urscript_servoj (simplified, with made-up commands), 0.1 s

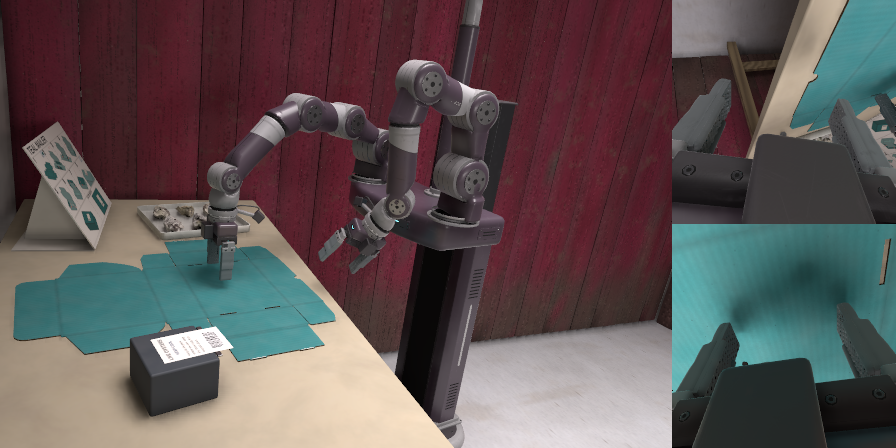R joints -16 62 8 61 0 48 17, 574 -45 34, 2 1 -100, -3 -100 -1, 94. L joints -5 1 59 126 138 40 -52, 303 70 68, 36 -47 -81, 91 -3 42, 94. Torso joints 671. Base. Camera 973 1092 551, -51 -80 -30, -86 50 11
right: servoj([-0.2725, 1.0871, 0.1352, 1.0649, 0.0012, 0.8347, 0.2988])
right: rq_move(0)
left: servoj([-0.0940, 0.0164, 1.0321, 2.2006, 2.4118, 0.7049, -0.9088])
left: rq_move(0)
set_torso([0.671])
set_base([0.000, 0.000, 0.0000])

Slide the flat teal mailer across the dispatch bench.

right: servoj([-0.2720, 1.1361, 0.1358, 1.0312, 0.0036, 0.8251, 0.2968])
left: servoj([-0.0923, 0.0419, 1.0726, 2.1628, 2.4322, 0.7254, -0.9381])
set_base([0.000, 0.000, 0.0001])
